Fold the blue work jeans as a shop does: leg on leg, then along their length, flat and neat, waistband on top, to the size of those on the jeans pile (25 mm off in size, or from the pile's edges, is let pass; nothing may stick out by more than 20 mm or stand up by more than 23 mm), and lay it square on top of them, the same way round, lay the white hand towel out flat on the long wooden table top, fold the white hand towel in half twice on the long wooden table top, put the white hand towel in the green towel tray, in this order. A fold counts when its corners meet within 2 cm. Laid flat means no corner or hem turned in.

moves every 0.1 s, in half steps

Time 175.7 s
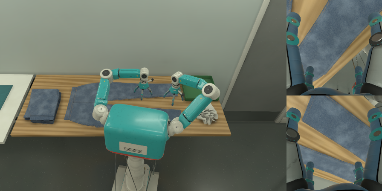C545 R572831576500600501402500517126t500427623i572500623m500572623r428500623e619761522 L513848602500600500598500482126t500573623i573500623m500427623r427500623e441801598

R500498498 L500498498
B501500506
B503500520
B506500539
R496496500 L496498500 B508501553
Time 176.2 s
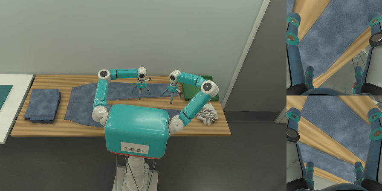C545 R567831582500600501401500510126t500427623i572500623m500572623r428500623e618761530 L507848604500600500599500489126t500573623i573500623m500427623r427500623e437801596

L496498502 B509503557
R498498502 B508504551
B507506534
B504508514
R504498496 L504496496
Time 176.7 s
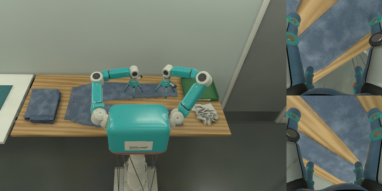C545 R556831594500600500400500496126t500427623i572500623m500572623r428500623e614761552 L493848608500600499600500503126t500573623i573500623m500427623r427500623e424801588

hold
R501496494 L502496496
hold
hold
hold
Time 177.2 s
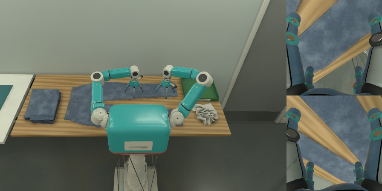C545 R557831594500600500400500497126t500427623i572500623m500572623r428500623e614761551 L494848608500600500600500503126t500573623i573500623m500427623r427500623e425801588

hold
hold
hold
B500500500
R500504498e505514506 L500504498
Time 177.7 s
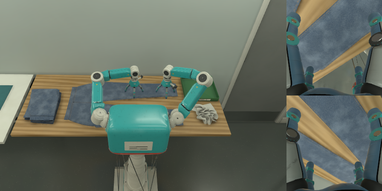C545 R557831593500600501400500497126t500427623i572500623m500572623r428500623e614761551 L494848607500600500600500503126t500573623i573500623m500427623r427500623e425801588

R500516498e511536513 L500516498e500524502
R502530498e518556516 L500532498e500542504
R502544500e516566520 L500542500e501550506
R500550500e514568523 L500548500e499554506
R498544498e512562519 L500544498e499548506
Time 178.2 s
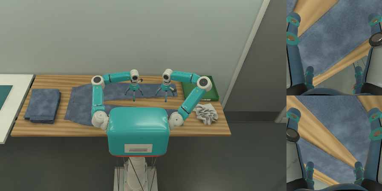C545 R557842594500600500400500497126t500427623i572500623m500572623r428500623e618776556 L494859607500600500600500503126t500573623i573500623m500427623r427500623e425812589

R500536498e509556513 L500536498e500542504
R500534498e507554509 L500532498e500540504
R500538498e509560513 L500538498e499546506
R500538498e509560513 L500540498e499548506
R500536498e507558513 L500538498e501546506
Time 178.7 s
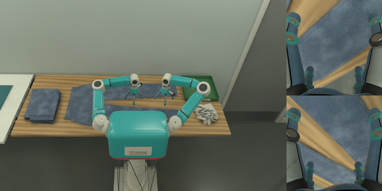C545 R557853594500600501400500497126t500427623i572500623m500572623r428500623e621791559 L494870607500600500600500503126t500573623i573500623m500427623r427500623e424824591

R500538498e508562515 L500536498e501544506
R500538498e510566517 L500536498e501546506
R502532498e510566517 L500532498e501544506
R500518498e508558515 L500518498e500532504
R500504496e505538514
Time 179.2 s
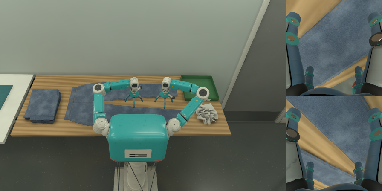C545 R557861594500600501400500497126t500427623i572500623m500572623r428500623e623808563 L494878607500600500600500503126t500573623i573500623m500427623r427500623e424835592

hold
hold
hold
hold
R503500506500496498500t500506500i494500500m500494500r506500500 L492498501500498500500t500494500i494500500m500506500r506500500
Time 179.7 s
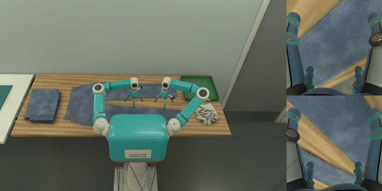C545 R557861594500600501400500496126t500428623i572500623m500572623r428500623e624810564 L494878607500600500600500503126t500572623i573500623m500427623r427500623e424835592

R507498513502490498500t500512500i488500500m500488500r512500500 L480496504502496500500t500488500i488500500m500512500r512500500
R512498523504484498500t500511500i489500500m500489500r511500500 L463494510504492500500t500489500i488500500m500512500r512500500
R515498533506478497500t500509499i490500499m500490499r510500499 L449494515506490499500t500491500i489500500m500511500r511500500
R521500544506470495500t500506500i490500500m500490500r510500500 L436494521508488499500t500494500i489500500m500511500r511500500
R524502552507464493500t500505500i489500500m500489500r511500500 L426494524508486499500t500495500i489500500m500511500r511500500
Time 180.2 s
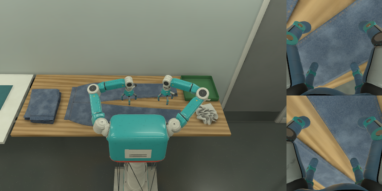C545 R561861603503600504403504476098t500443623i555500623m500555623r445500623e624812565 L481877612501600505599499511098t500557624i554500624m500446624r446500624e414835590

R526504554507464493500t500505500i488500500m500488500r512500500 L424494526508484499500t500495500i489500500m500511500r511500500
R526504554507464493500t500506500i489500500m500489500r511500500 L424492526508484501500t500494500i489500500m500511500r511500500
R524504552510464495500t500508500i489500500m500489500r511500500 L424494528508484501500t500492500i489500500m500511500r511500500
R524506552510464495500t500508500i488500500m500488500r512500500 L425494530508484499500t500491500i488500500m500512500r512500500
R524508554507464493500t500509500i488500500m500488500r512500500 L425496530508484499500t500491500i488500500m500512500r512500500
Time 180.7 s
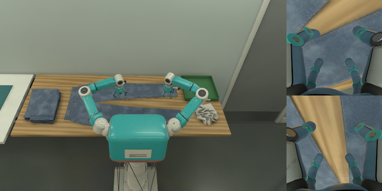C545 R568863618505599513417512446071t500454623i538500624m500538624r462500624e624815568 L461876620500599512596497526070t500546624i538500624m500462624r462500624e398835584

R522508554507464493500t500508500i493500500m500493500r507500500 L427496532508484499500t500492500i495500500m500505500r505500500
R522508552507462493500t500512500i494500500m500494500r506500500 L429496532508484499500t500489500i494500500m500506500r506500500
R521510550507462493500t500512500i496500500m500496500r504500500e499508506 L429496532510484501500t500488500
R522510552510464495500t500504499i492500498m500492498r508500498 L431496533510484501500t500495499i491500498m500509498r509500498
R522510554510464495500t500513495i477500491m500477491r523500491 L431496535508486499500t500486495i476500491m500524491r524500491
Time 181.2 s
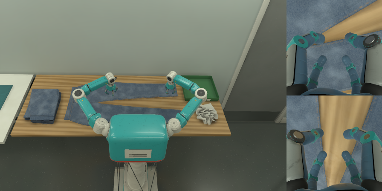C545 R574866633505597522441521422047t500467623i527500622m500527622r473500622e624819571 L442876630498598520592493540046t500532623i528500623m500472623r472500623e387836576

R522512552507464493500t500505499i495500499m500495499r505500499 L431496535508486499500t500495498i494500498m500506498r506500498
R520510552507464493500t500512497i489500496m500489496r511500496 L431496535508484501500t500499501i506500502m500494502r494500502
R520510552509464493500t500497502i512500504m500512504r488500504 L433496535508484499500
R518512552510464495500 L435498537510484499500
R517512550507464493500 L435498537510484499500
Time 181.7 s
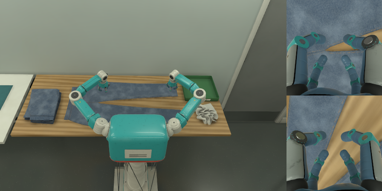C545 R579870648502595530471529409041t500472622i526500622m500526622r474500622e623823574 L424876641496596527585489552044t500529623i528500623m500472623r472500623e381837572

R517512550509464489500t500497501 L435498537510484499500
R516514553510466485500 L438498539510484499500
R515516551510468485500 L438500539512482499500
R515518551508468485500 L438504541512482499500
R517518550510468483500 L440510542514482499500
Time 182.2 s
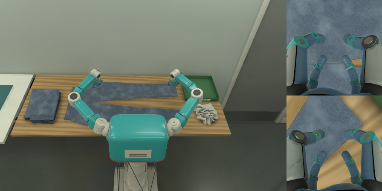C545 R584875661504593537501537407046t500470623i529500623m500529623r471500623e619828579 L408877651493594534576483562045t500529623i529500623m500471623r471500623e379839570

R515522551510466483500 L442514544514482499500
R513524551510466483500 L442518544514480499500
R513526551510468483500 L442520546514480497500
R513526549510468485500 L442524546514482497500
R513526549510468485500 L445526548516482498500
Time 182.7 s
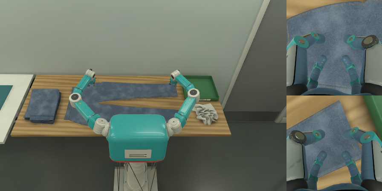C545 R588883677505588548538543418046t500470623i529500623m500529623r471500623e615834584 L391883666488589545563472573045t500529623i529500623m500471623r471500623e380843572

R513528549510468483500 L447528548516482498500
R511528549510468483500 L449528548514482499500
R511526545508470485500 L452526545512484499500
R510522537509476489500 L462522538510486499500
R505518530507480491500 L469518529510488499500
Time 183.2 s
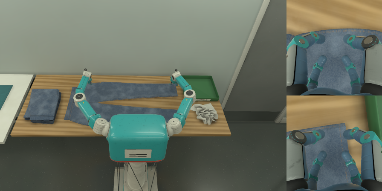C545 R591890689503583556563542435046t500470623i529500623m500529623r471500623e609842589 L379891679482583552551462578045t500529623i529500623m500471623r471500623e387849578

R504512520505486493500 L478510520508492499500
R503506512504490496500 L485506512504494500500
L492500505
R500498500
hold
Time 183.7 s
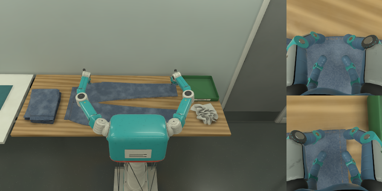C545 R591892692502582557568541439046t500470623i529500623m500529623r471500623e607844590 L376892681481582554548460578045t500529623i529500623m500471623r471500623e390851580

hold
hold
hold
R500494498 L500496498
R500492496 L500494498
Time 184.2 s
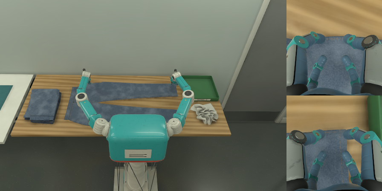C545 R591892692502582557568541439046t500470623i529500623m500529623r471500623e607844590 L376892681481582554548460578045t500529623i529500623m500471623r471500623e390851580

hold
hold
hold
R500502504 L500500500
R501508510 L498506504
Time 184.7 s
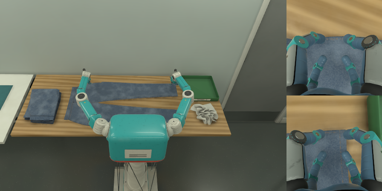C545 R591892692502582557568541439046t500470623i529500623m500529623r471500623e606844591 L376892682481582554548460578045t500529623i529500623m500471623r471500623e390851580

R500516518500500498500 L497516510502500498500
R499520524 L497522514
R497520524 L495524515
R498518522 L497520512
R500514516 L499514508
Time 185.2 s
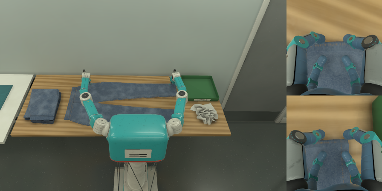C545 R591899699502582557568540439046t500470623i529500623m500529623r471500623e595850595 L375898685481582554547459578045t500529623i529500623m500471623r471500623e397854585

R499508510 L498508504
R500502504 L498502502
hold
hold
hold
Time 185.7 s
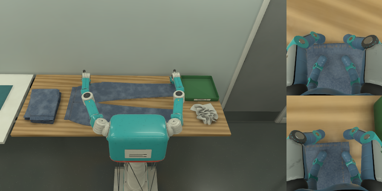C545 R591900700502582557568540439046t500470623i529500623m500529623r471500623e589852597 L374900686481582554547459578045t500529623i529500623m500471623r471500623e401854586

R500498498 L500498498
R500500498 L500500498
R500504498 L502502498
R500504498 L500504498
R500504498 L500504498
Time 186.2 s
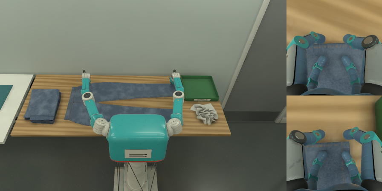C545 R591901700503582557569540439046t500470623i529500623m500529623r471500623e588853597 L374901686481582554547459578045t500529623i529500623m500471623r471500623e401855587

R500502498 L502504498
R500502498 L500504498
R500502498 L500504498
R500504498 L502504498
R502504498 L500504498
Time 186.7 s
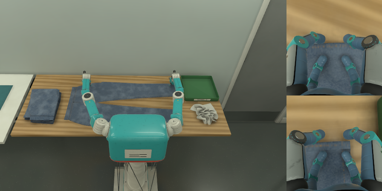C545 R591903700503582557568540439046t500470623i529500623m500529623r471500623e588854597 L374903686481582554547459578045t500529623i529500623m500471623r471500623e401856587

R500504498 L498504498
R500504498 L502502498
R500504498 L500504496
R500504498 L498504496
R500496498 L502494500
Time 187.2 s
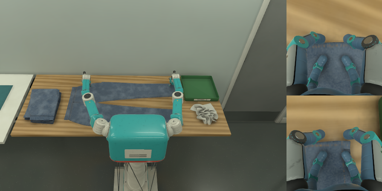C545 R591904700502582557568540439045t500470623i529500623m500529623r472500623e587855597 L374904686481582554547459578044t500529623i529500623m500472623r471500623e401857587

hold
Rm500501500r498500501 Lm500498500r499500500
Lm500499500
Rm500501501r498500501 L500496498
hold
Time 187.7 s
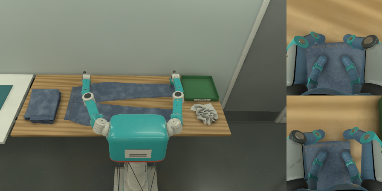C545 R591904700503582557568540439046t500470623i529500623m500529623r471500623e588855597 L374904686481582554547459578045t500529623i529500623m500470623r470500623e402856587

R500498498 L498498498
R500502498m500501500 L500500498
Rr498500500 L502502498
R500504498m500502500 L500504498
L500506498
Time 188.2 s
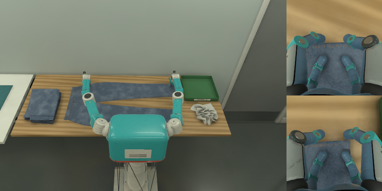C545 R591904700502582557568540439046t500470623i529500623m500529623r471500623e587855597 L374904686481582555547459578045t500529623i529500623m500471623r470500623e402857587

Rr497500501 L500506498
R500504498
R500506498r496500501
Lm500498501
Rm500503501
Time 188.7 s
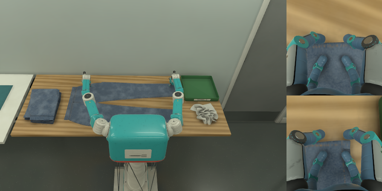C545 R591904700502582557568541439046t500470623i529500623m500529623r472500623e588855597 L374904686481582555547459578044t500529623i529500623m500471623r471500623e402857587

hold
R502506500r495500502 Lm500497501
Lr499500501
Rr495500502
hold
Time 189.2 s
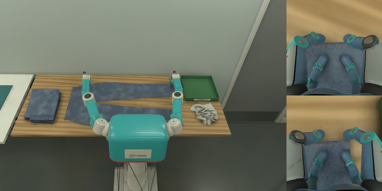C545 R591904700502582557568541439046t500470623i529500623m500529623r471500623e586855597 L374904686481582555547459578044t500529623i529500623m500471623r471500623e402857587

R500508498
Rr494500501 Lm500496502r498500501
Rm500504501
hold
Rt500501500i498500500m500499500r500500501 Lt500498499i497500499m500501500r503500499
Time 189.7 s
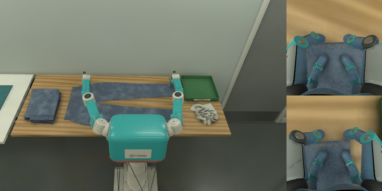C545 R591904700502582557568541439046t500470623i529500623m500529623r471500623e587855597 L374904686481582555547459578044t500529623i529500623m500471623r471500623e402857587

R502508498t500507498i490500497m500490497r510500497 L500508498t500494499i492500498m500508498r509500498
R502510496t500504500i497500500m500497500r503500500 Lt500498500i499500500m500501500r501500500
Rt500508497i488500496m500489496r511500496 L502504498t500493498i490500497m500511497r511500497
R502504496t500499501i501500501m500502502r498500502 L500504496t500500501i501500501m500499501r500500501
Rt500502500i496500499m500497500r503500500 L500504496t500495499i492500498m500507498r508500498
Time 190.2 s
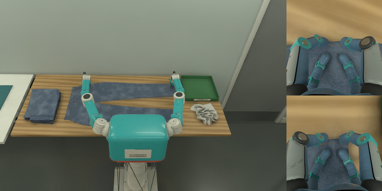C545 R591905699502582557568540439031t500476622i521500621m500521621r480500621e590855596 L374905686481582554547459578032t500524622i522500622m500479621r478500622e400857586

R502502496t500510497i487500495m500487495r513500495 Lt500501501i502500502m500498502r498500502
R502504496t500502501i500500502m500501502r499500502 L500504496t500496499i495500499m500504499r504500499
R504502496t500505499i492500498m500493498r507500498 Lt500488495i484500493m500516493r516500493
R502500496t500496503i506500504m500506504r494500504 L502504496t500497501i499500501m500500502r500500502
R500504496t500500501i499500500m500501501r499500501 Lt500496498i492500497m500507498r507500497
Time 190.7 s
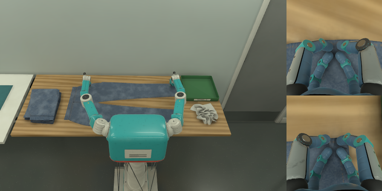C545 R591905699503582557568540439021t500481622i516500622m500515621r485500620e593855596 L375906685481582554547459578016t500516621i514500620m500487620r487500620e398858585

Rt500509496i488500494m500489495r511500495 L502496496t500505503i506500504m500493504r494500504
R502504496t500504500i499500501m500500502r500500502 L502500496t500500501i500500501m500499501r500500501
R499504494t500506498i493500497m500494498r506500498 Lt500491496i488500494m500512494r512500494
Rt500496503i506500504m500506504r494500504 L502500496t500497501i499500501m500500502r500500502
R500502496t500500501i499500500m500500501r499500501 L502500496t500499502
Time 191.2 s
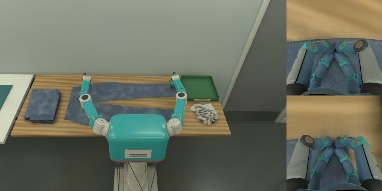C545 R591906698503582557568540439012t500485622i512500621m500510620r490500620e595855595 L375907684481582554547459578009t500513621i510500620m500490620r491500620e396858584

R500502496t500509496i488500494m500489495r511500495 L500500496t500501503i503500504m500497504r496500504
R502504496t500503501i500500502m500501503r499500503 L502500496t500499500i500500501m500499501r500500501
R502502496t500504498i495500498m500496498r503500499 L502502496t500491495i486500493m500511494r512500494
R500500496t500497502i505500503m500506504r493500504 L502502496t500497500i498500500m500500501r500500501
R500504496t500502501i499500502m500501503r499500503 Lt500493496i490500494m500509495r509500495
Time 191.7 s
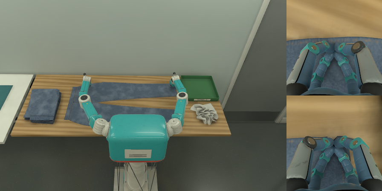C545 R591906697503582557568540439005t500489622i510500621m500508620r493500620e596854595 L375907684481582554547459578004t500510622i508500621m500492620r493500621e394858583

Rt500501502r498500503 L502498498t500503502i503500502m500495503r496500503
Rt500503501i497500501m500500503r500500503 Lt500498502i499500502m500500503r500500503
Rt500504501i495500500m500498502r501500502 Lt500499502m500499503
Rt500505500i494500500m500497501r502500502 Lt500496501i497500501m500501502r502500502
Rt500506499i493500500m500495501r503500501 Lt500494500i495500500m500503501r504500501
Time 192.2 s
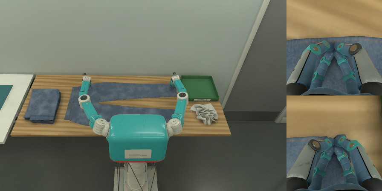C545 R591906697503582558568541439001t500492625i508500625m500506624r494500623e597854594 L375907683481582555547459578003t500509624i509500624m500493623r494500624e394858583

Rt500508499i491500501m500493502r506500502 L500504500t500494499i494500500m500504500r506500502
R500508500i490500499m500492501r507500502 Lt500492498i492500501m500506501r507500501
Rt500509497i488500496m500491498r510500499 Lt500491498i490500500m500508501r508500499
R500510500t500520487i468500481m500471483r529500484 Lm500509500r507500498
Rt500532475i453500461m500455462r545500463 Lt500482490i474500486m500523487r525500487
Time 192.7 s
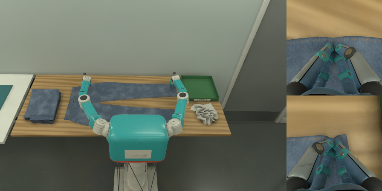C545 R591905697502581558568541440000t500494626i505500627m500505627r495500627e597854594 L376906683481581555547458578000t500507627i507500628m500494628r494500628e394858582

Rt500537466i447500444m500448444r552500445 Lt500470477i455500465m500542467r543500466
R500510500 L498512500t500463465i446500444m500552445r552500444
Rt500535468m500448445 Lm500551446r552500444
Lt500465468m500551446
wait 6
R500504500 L498506500
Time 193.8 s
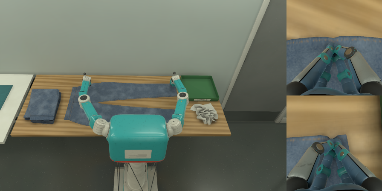C545 R591905697502582558568541440000t500495625i505500627m500505627r496500627e597854594 L375906683481581555547458578000t500504625i505500627m500495627r495500627e394858582

R500498498 L500500498
R499488494 L500490496
R501476492 L499476494
R501462490500502500500 L499462492
R501454488 L499454490m500551445
